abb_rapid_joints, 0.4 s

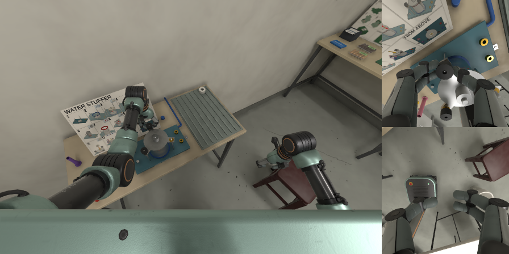R joints -13 32 116 31 -98 99, 351 -348 970, 1 1 -100, 7 -100 0, 26, tips 0 -22 130, 12 21 131, -12 21 131. L joints 31 -2 64 -2 -94 85, 579 224 955, 0 1 -100, -10 -100 -1, 24, tips 0 21 145, 12 -20 146, -12 -20 146. Torso joints 906. Base. Head 0 57. Camera 124 -2 1654, 54 0 -84, 0 -100 0
T_ROB_R: MoveAbsJ [-13.5,31.6,115.8,31.1,-98.1,99.2], vmax, fine, tool0;
T_ROB_R: g_MoveTo 26.0;
T_ROB_R: Set_thumb [0.0,-22.1,129.6];
T_ROB_R: Set_index [11.5,21.0,130.9];
T_ROB_R: Set_middle [-11.5,21.0,131.0];
T_ROB_L: MoveAbsJ [30.8,-1.6,63.6,-1.6,-94.5,85.1], vmax, fine, tool0;
T_ROB_L: g_MoveTo 23.6;
T_ROB_L: Set_thumb [0.0,20.8,145.1];
T_ROB_L: Set_index [11.5,-19.8,146.1];
T_ROB_L: Set_middle [-11.5,-20.0,146.3];
Set_torso [906.0];
Set_base [0.0,0.0,0.0];
Set_head [0.0,57.4];

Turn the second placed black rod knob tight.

T_ROB_R: MoveAbsJ [-13.5,31.5,115.9,31.0,-98.1,99.2], vmax, fine, tool0;
T_ROB_R: g_MoveTo 26.1;
T_ROB_R: Set_thumb [0.0,-22.7,130.3];
T_ROB_R: Set_index [11.5,21.1,130.8];
T_ROB_R: Set_middle [-11.5,21.2,131.1];
T_ROB_L: MoveAbsJ [30.4,-1.5,64.3,-1.6,-94.5,34.1], vmax, fine, tool0;
T_ROB_L: g_MoveTo 8.9;
T_ROB_L: Set_thumb [0.0,7.5,140.1];
T_ROB_L: Set_index [11.5,-10.4,142.9];
T_ROB_L: Set_middle [-11.5,-10.3,142.9];
Set_base [-0.1,-0.1,0.0];
